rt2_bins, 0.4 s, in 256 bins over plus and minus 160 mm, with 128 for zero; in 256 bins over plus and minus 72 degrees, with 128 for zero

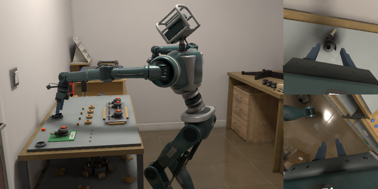R 360 -309 172, 0 0 -100, 100 1 0, 31. L 659 433 70, 22 12 -97, 49 -87 1, 65. Base. Camera -632 1692 585, 47 -85 -24, -87 -49 -2

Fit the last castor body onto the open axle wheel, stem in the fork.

0 128 128 128 128 128 128 184 128 128 107 128 128 128 104 128 128 128
